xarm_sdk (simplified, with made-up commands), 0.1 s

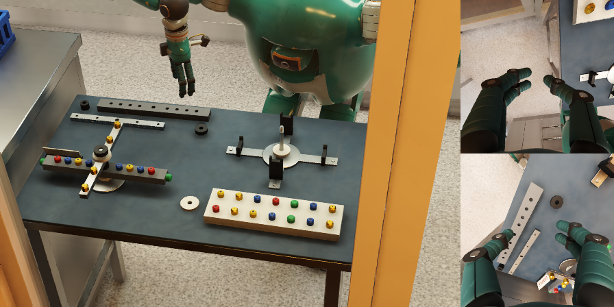R 376 -220 138, 0 -1 -100, 70 71 -1, 69, tips 0 -48 146, 12 38 147, -12 38 147. L 436 378 150, 0 0 -100, 0 -100 0, 19, tips 0 19 145, 12 -17 146, -12 -17 146. Base. Camera 1757 601 1303, -67 -33 -66, -42 91 -4
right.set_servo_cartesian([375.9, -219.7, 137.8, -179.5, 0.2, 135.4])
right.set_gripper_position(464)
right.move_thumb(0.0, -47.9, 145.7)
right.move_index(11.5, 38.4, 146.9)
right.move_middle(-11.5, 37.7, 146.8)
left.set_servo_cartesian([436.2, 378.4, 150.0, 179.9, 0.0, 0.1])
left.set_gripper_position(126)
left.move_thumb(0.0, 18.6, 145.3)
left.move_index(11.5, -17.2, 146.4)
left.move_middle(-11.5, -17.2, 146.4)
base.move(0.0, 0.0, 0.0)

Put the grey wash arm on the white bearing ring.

right.set_servo_cartesian([371.6, -268.6, 126.2, -179.7, 0.4, 124.9])
right.set_gripper_position(382)
right.move_thumb(0.0, -38.9, 145.7)
right.move_index(11.5, 33.2, 146.9)
right.move_middle(-11.5, 32.4, 146.8)
left.set_servo_cartesian([436.2, 378.6, 150.4, 179.9, 0.0, 0.1])
left.set_gripper_position(130)
left.move_thumb(0.0, 18.9, 145.4)
left.move_index(11.5, -17.7, 146.7)
left.move_middle(-11.5, -17.7, 146.7)
